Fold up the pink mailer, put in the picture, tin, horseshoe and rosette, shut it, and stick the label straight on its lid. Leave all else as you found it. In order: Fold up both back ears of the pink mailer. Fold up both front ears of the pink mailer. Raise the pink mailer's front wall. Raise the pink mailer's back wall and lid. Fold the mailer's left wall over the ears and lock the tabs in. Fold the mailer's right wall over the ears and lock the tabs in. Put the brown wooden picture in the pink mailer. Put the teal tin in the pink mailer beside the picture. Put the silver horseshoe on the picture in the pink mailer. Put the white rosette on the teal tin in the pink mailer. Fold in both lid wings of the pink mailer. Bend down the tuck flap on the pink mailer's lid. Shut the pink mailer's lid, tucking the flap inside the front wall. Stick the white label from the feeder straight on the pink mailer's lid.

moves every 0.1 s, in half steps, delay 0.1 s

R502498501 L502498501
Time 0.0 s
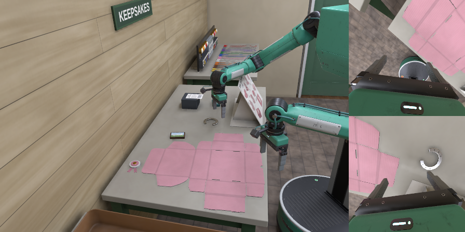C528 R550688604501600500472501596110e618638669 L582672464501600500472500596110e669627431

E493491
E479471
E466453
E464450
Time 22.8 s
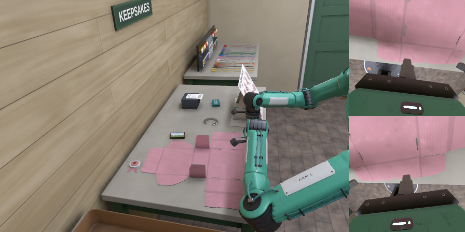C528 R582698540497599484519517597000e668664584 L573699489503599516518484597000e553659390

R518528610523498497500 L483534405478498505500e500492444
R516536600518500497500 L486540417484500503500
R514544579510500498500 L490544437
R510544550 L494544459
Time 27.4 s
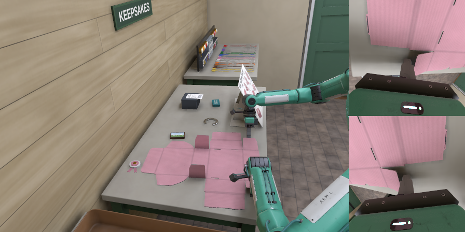C528 R586714568493592462516539591000e683661589 L569716467507593537516462591000e559657355

R492458451 L510458544
R490456446504500498500 L511456552498500501500
R490460437520500496500 L512460564482500503500
R488470425524500496500 L514470574474500505500
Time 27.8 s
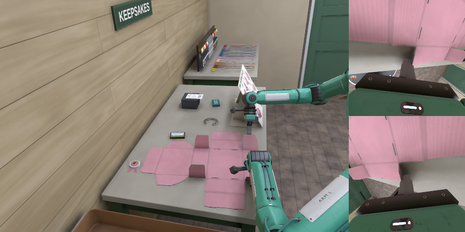C528 R584705557492589455516545588000e682662588 L571707478508589545515454588000e558658358

R486494417518500497500 L515494581480500504500
R486516417510500498500 L517516580490500502500e493512605
R491532428 L515534565e502514577
R493542449 L511542547
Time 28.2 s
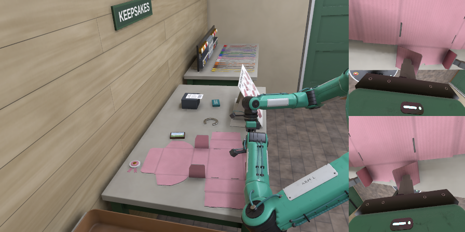C528 R581706540494594467517534593000e674666584 L574708496507594534516466593000e553660384

R497542467 L505540528
R498534481 L504534514
R501520491 L502520506
R500504496 L503504501500500500500
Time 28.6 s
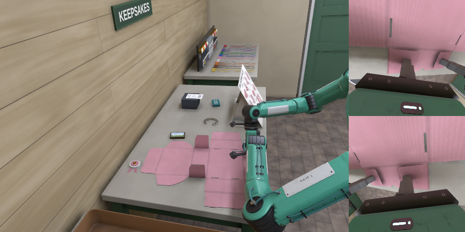C528 R580714534494594467517534593000e672670580 L575715501506594534516466593000e556663391

R500488496502500499500 L503488501498500501500
R500466496504500500500 L503466501494500501500
R501442497508500499500 L502442499492500501500
R502428499510500498500 L501428497492500501500
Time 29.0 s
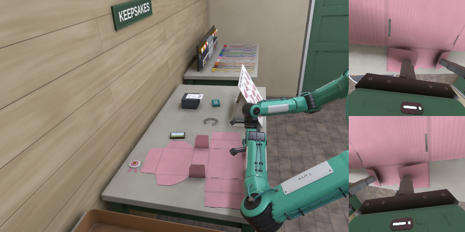C528 R580709534494595469517531593000e671670580 L575711502506595530516469594000e555662393

R501430497510500498500 L501430497490500502500
R501438497508500499500 L501438497490500502500e480464526
R501462497 L501464497e487476514
R500486500502500499500e489490505
